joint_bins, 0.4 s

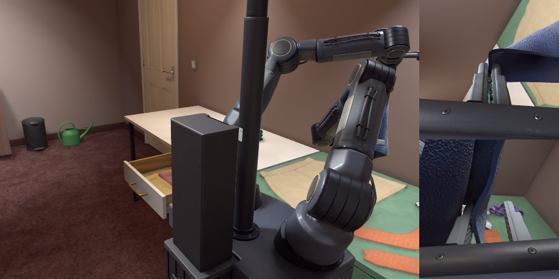R joints -37 60 5 92 -113 80 110, 599 11 1101, 90 -40 -19, -31 -87 39, 36. L joints -24 44 36 59 -92 92 -11, 615 41 1331, 71 43 -56, -48 -29 -83, 3. Torso joints 591. Base. Camera -522 -544 1491, 54 77 -33, 82 -57 2

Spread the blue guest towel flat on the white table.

129 128 127 127 127 126 127 84 128 128 128 128 128 128 128 2 128 128 128 128
